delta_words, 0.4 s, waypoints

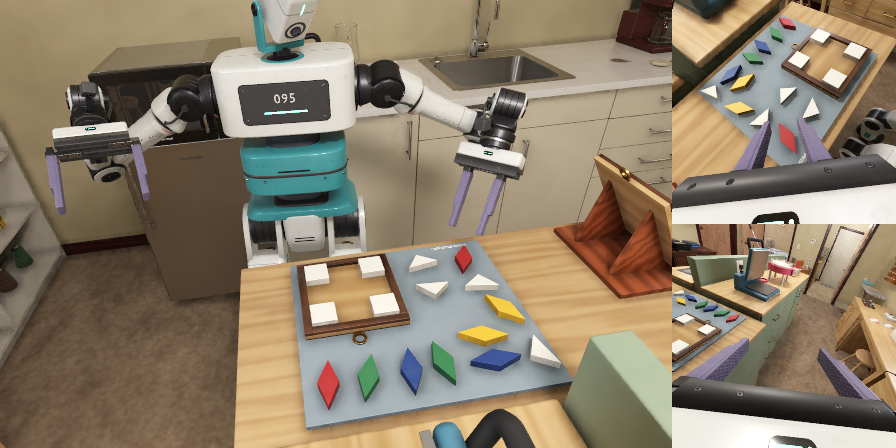R -444 399 691, 35 44 -83, -89 -11 -44, 128. L 246 552 770, -34 82 -46, -80 0 59, 49. Base. Camera 669, -3 57 82, 100 6 0

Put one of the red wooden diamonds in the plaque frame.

R right 0 L right 3 down 75 away 3 tipaway 0 B500500500
